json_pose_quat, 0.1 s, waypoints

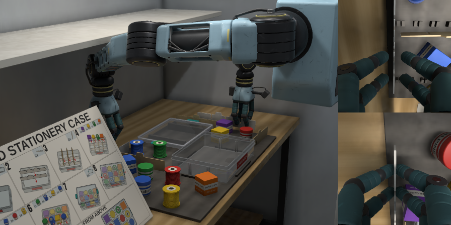R 390 -324 49, 0 0 -100, -9 100 0, 0, tips 19 -6 130, 19 7 130, -19 7 130, -19 -6 130. L 601 167 97, 0 0 -100, -99 -11 0, 15, tips 19 16 131, 19 -16 131, -19 -16 131, -19 16 131. Base. Camera -291 1129 580, 54 -79 -30, -83 -56 -1
{"right": {"position": [0.390, -0.324, 0.049], "rotation": [0.001, -0.045, 0.999, -0.001], "gripper": 0.000, "thumb": [0.019, -0.006, 0.130], "index": [0.019, 0.007, 0.130], "middle": [-0.019, 0.007, 0.130], "ring": [-0.019, -0.006, 0.130]}, "left": {"position": [0.601, 0.167, 0.097], "rotation": [0.001, 0.744, -0.669, -0.001], "gripper": 0.015, "thumb": [0.019, 0.016, 0.131], "index": [0.019, -0.016, 0.131], "middle": [-0.019, -0.016, 0.131], "ring": [-0.019, 0.016, 0.131]}, "base": [0.000, 0.000, 0.000]}

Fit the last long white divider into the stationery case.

{"right": {"position": [0.388, -0.320, 0.105], "rotation": [0.000, -0.040, 0.999, 0.002], "thumb": [0.019, 0.005, 0.124], "index": [0.019, -0.011, 0.120], "middle": [-0.019, -0.010, 0.121], "ring": [-0.019, 0.010, 0.121]}, "left": {"rotation": [-0.001, 0.744, -0.669, 0.000], "gripper": 0.016, "index": [0.019, -0.016, 0.130], "middle": [-0.019, -0.017, 0.131]}}
